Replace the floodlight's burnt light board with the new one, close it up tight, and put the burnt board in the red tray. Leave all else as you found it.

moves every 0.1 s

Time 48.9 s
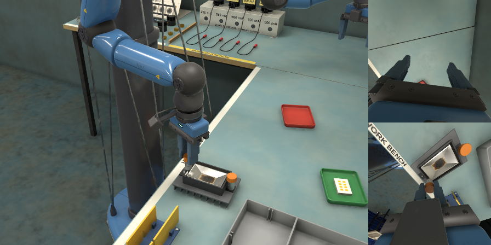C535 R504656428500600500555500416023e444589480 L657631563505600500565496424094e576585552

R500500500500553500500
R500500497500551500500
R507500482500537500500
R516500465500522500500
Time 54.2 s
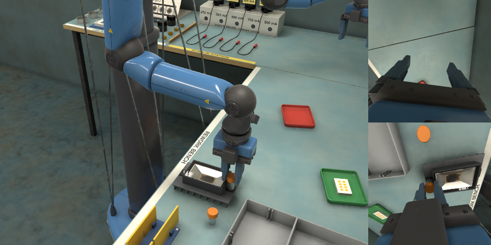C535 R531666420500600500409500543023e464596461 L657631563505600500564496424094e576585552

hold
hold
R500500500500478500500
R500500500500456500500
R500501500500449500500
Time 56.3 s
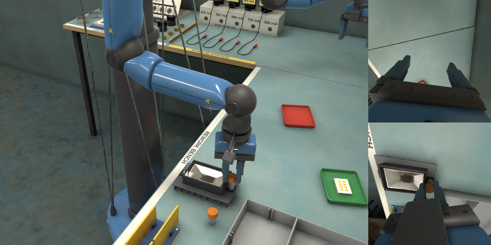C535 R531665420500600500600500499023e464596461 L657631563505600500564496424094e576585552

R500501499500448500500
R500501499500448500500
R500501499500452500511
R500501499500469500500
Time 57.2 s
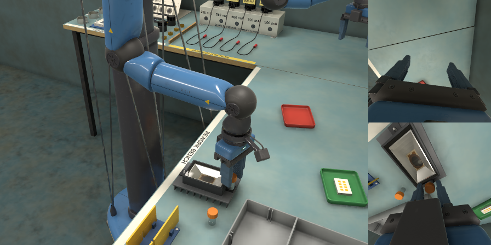C535 R531666420500600500571500570034e464596461 L657631563505600500564496424094e576585552

hold
hold
R500499500500523500500
R499498500500546500500
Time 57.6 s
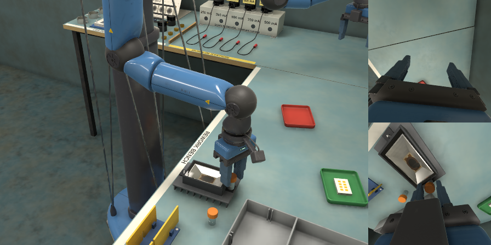C535 R532666420500600500586500551034e464596461 L657631563505600500564496424094e576585552

R499498500500553500500
R499499500500553500500
R500500500500554500500
R500500500500554500500
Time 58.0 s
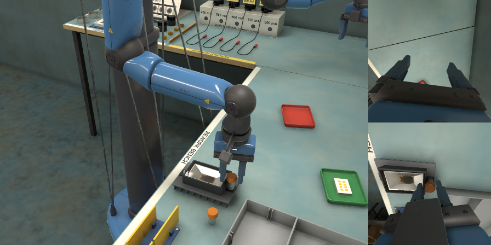C535 R531665419500600500596500472034e464596461 L657631563505600500564496424094e576585552

R500500500500554500500
R500500500500554500500
R500500500500553500500
R500499500500553500500
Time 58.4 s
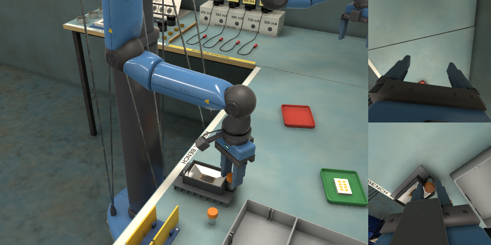C535 R531665419500600500545500411034e464596461 L657631563505600500564496424094e576585552

R500499500500554500500
R500500500500554500500
R500500500501553500500
R500500500501553500500
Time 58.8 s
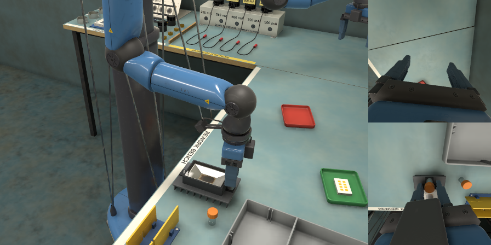C535 R531665419500600500465500406034e464596461 L657631563505600500564496424094e576585552

R499500500500554500500
R499500500500554500500
R500500501500553500500
R500500500500553500500
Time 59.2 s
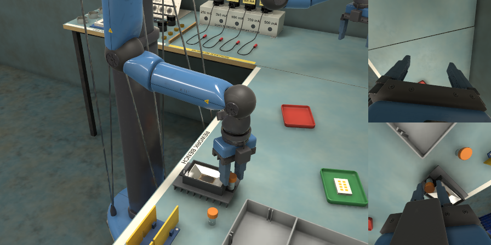C535 R531665420500600500407500462034e464596461 L657631563505600500564496424094e576585552

R500499500500553500500
R500499500500554500500
R500500500500554500500
R500500500500553500500
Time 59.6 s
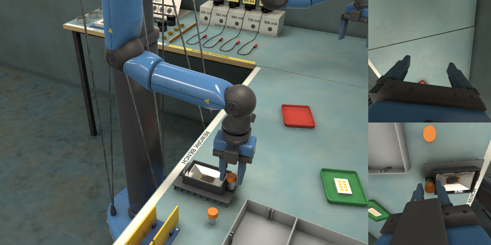C535 R531665419500600500410500543034e464596461 L657631563505600500564496424094e576585552

R500500500500553500500
R500500500500554500500
R500500500500554500500
R500500500500553500500
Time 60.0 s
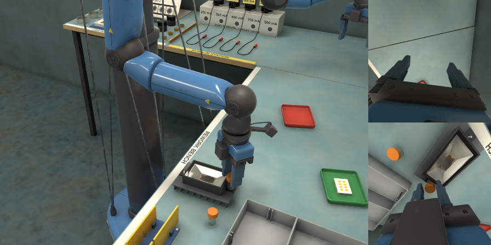C535 R531665419500600500470500595034e464596461 L657631563505600500564496424094e576585552

R500499500500554500500
R500499500500550500466
R500500500500532500500
R499500500500514500500
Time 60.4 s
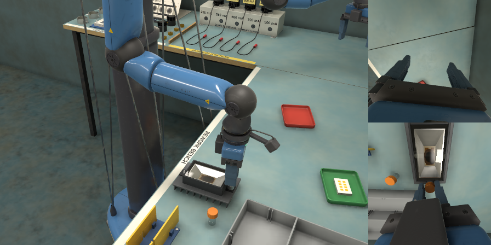C535 R531665419500600500529500596024e464596461 L657631563505600500564496424094e576585552

hold
hold
hold
hold
R500500500500477500500
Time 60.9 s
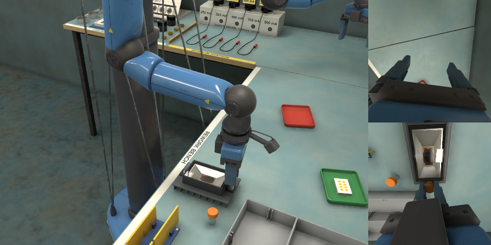C535 R531665419500600500526500597023e464596461 L657631563505600500564496424094e576585552

R500500500500454500500
R500500500500447500500
R500500500500447500500
R500500500500446500500
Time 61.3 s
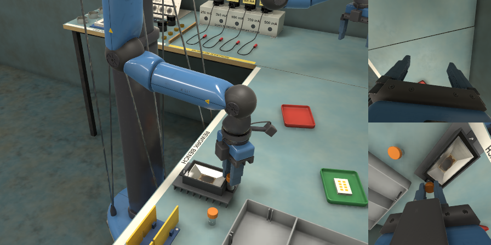C535 R531665419500600500448500585023e464596461 L657631563505600500564496424094e576585552

R500500500500446500500
R500500500500446500500
R500500500500447500500
R500500500500447500500
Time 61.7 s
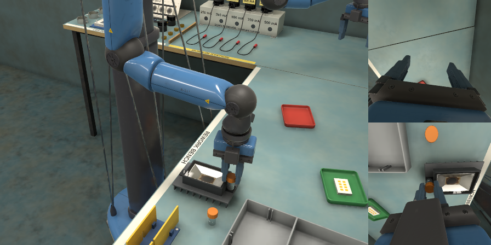C535 R531665419500600500402500520023e464596461 L657631563505600500564496424094e576585552

R500500500500446500500
R500500500500446500500
R500500500501446500500
R500500500501446500500
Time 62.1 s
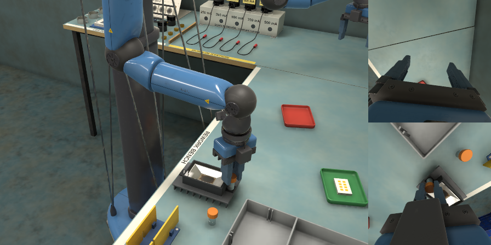C535 R531665419500600500419500441023e464596461 L657631563505600500564496424094e576585552

R500500500500446500500
R500500500500446500500
R500500500501446500500
R500500500500447500500
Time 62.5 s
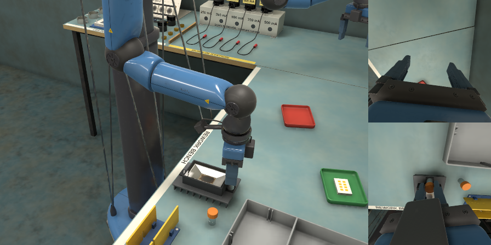C535 R531665419500600500488500401023e464596461 L657631563505600500564496424094e576585552

R500500501500447500500
R500500501501446500500
R500500500501446500500
R500500500500447500500
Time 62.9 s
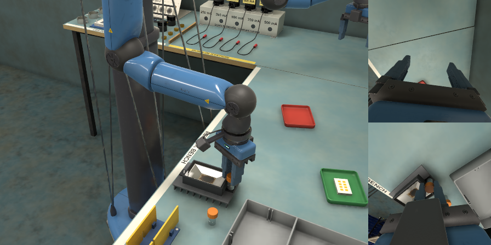C535 R531665419500600500565500424023e464596461 L657631563505600500564496424094e576585552

R500500500500447500500
R500500500500446500500
R499500500500446500500
R499500500500446500500
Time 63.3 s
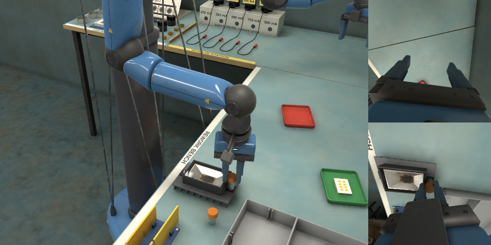C535 R531665419500600500600500496023e464596461 L657631563505600500565496424094e576585552

R500500500500446500500
R500500500500446500500
R500500500500450500511
R500500500500468500500
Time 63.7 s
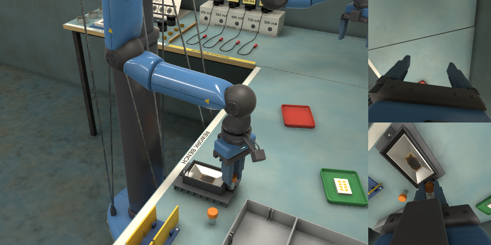C535 R531665419500600500575500566023e464596461 L657631563505600500564496424094e576585552

R500500500500487500500
R499500500500496500500
hold
R500499500
hold
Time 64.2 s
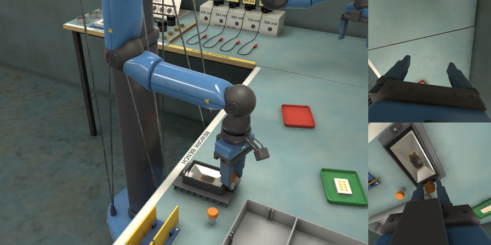C535 R531665419500600500571500570034e464596461 L657631563505600500564496424094e576585552

hold
hold
R500500500500523500500
R500500500500546500500
R500500500500553500500
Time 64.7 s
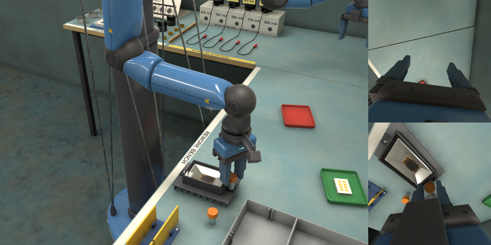C535 R531665419500600500591500542034e464596461 L657631563505600500564496424094e576585552

R499500500500553500500
R499500500500553501500
R500500500500554501500
R500500500500554500500
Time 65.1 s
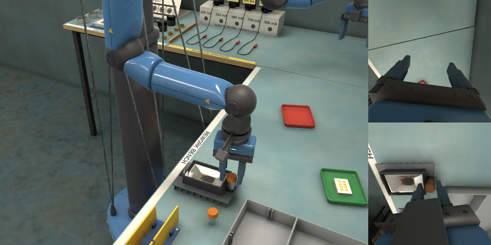C535 R531665419500600500593500462034e464596461 L657631563505600500564496424094e576585552

R500499500500554500500
R500499500500554500500
R500500500500553500500
R500500500500553500500
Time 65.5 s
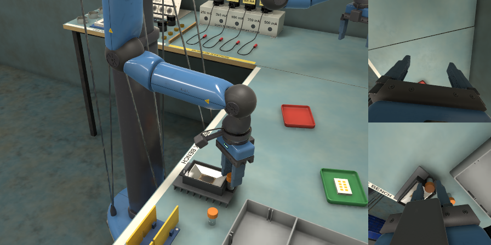C535 R531665419500600500535500406034e464596461 L657631563505600500564496424094e576585552

R500500500500554500500
R500500500500554500500
R500500500500554500500
R500500500500553500500
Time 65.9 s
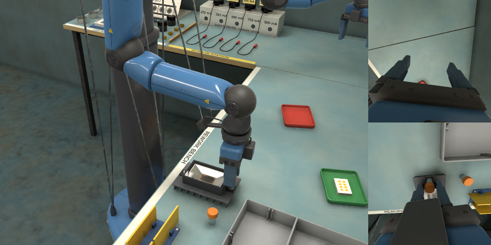C535 R531665419500600500455500411034e464596461 L657631563505600500564496424094e576585552

R500499500500553500500
R500499500500553500500
R499500500500554500500
R499500500500554500500
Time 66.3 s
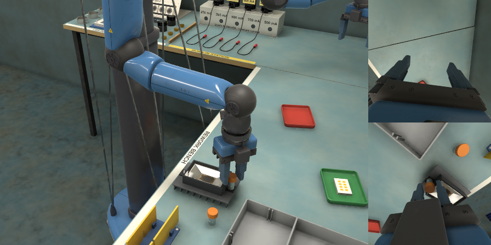C535 R531665419500600500404500472034e464596461 L657631563505600500564496424094e576585552

R500500500500554500500
R500500501500553500500
R500500500500553500500
R500500500500553500500
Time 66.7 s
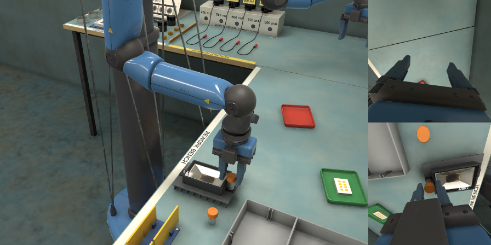C535 R531665419500600500414500552034e464596461 L657631563505600500564496424094e576585552

R500499500500554500500
R500499500500554500500
R500500500500553500500
R500500500500553500500
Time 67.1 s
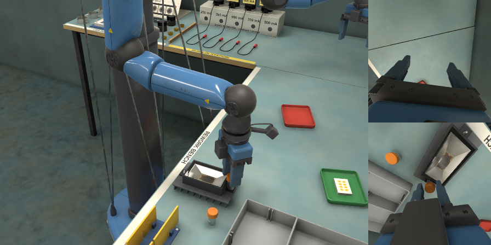C535 R531665419500600500480500598034e464596461 L657631563505600500564496424094e576585552

R500500500500550500466
R500500500500532500500
R500500500500514500500
hold
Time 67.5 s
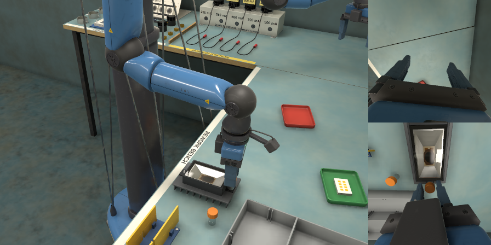C535 R531665419500600500530500595029e464596461 L657631563505600500564496424094e576585552

hold
hold
hold
hold
R499499500500477500500
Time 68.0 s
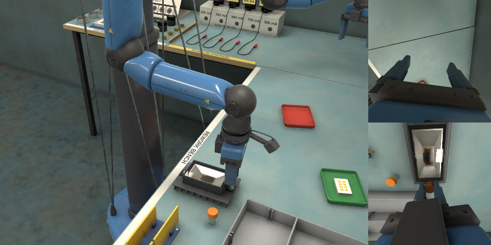C535 R531665419500600500525500597023e464596461 L657631563505600500564496424094e576585552

R499499500500454500500
R500499500500447500500
R500499500500447500500
R500499500500446500500
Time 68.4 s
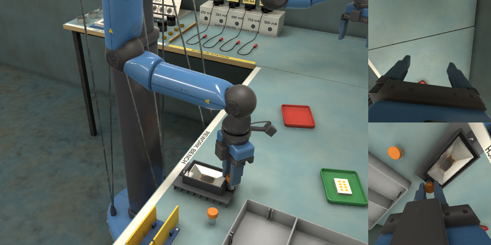C535 R531665419500600500448500585023e464596461 L657631563505600500564496424094e576585552

R500499500500446500500
R500499500500446500500
R500499500500447500500
R500499501500447500500
